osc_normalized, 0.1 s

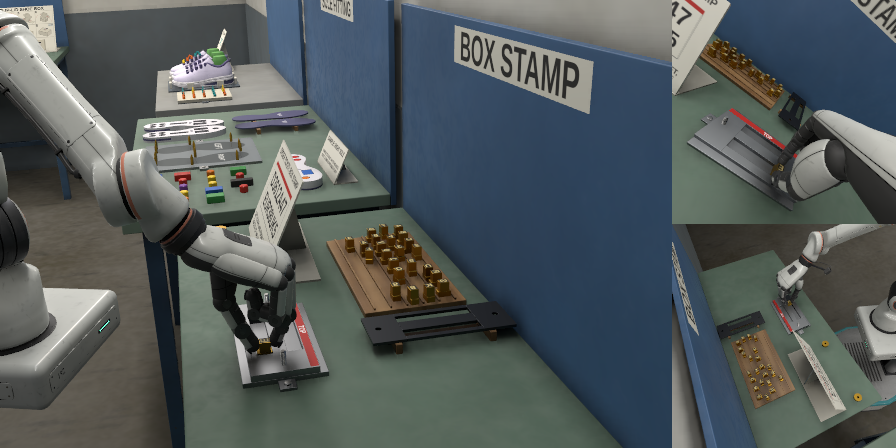R 548 -115 42, 6 3 -100, 92 37 7, 2, tips 22 50 177, 22 84 178, 9 63 94, -14 59 84, -30 57 76. Base. Camera 810 -1025 563, -15 92 -35, 99 15 -4

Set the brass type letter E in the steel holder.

[-0.002, -0.004, -0.006, 0.000, 0.000, 0.000, 1.00, 0.000, 0.000, 0.000, 0.000, 0.000, 0.000, 0.000, 0.000, 0.000, 0.000, 0.000, 0.000, 0.000, 0.000, 0.000, 0.000, 0.000, 0.000]
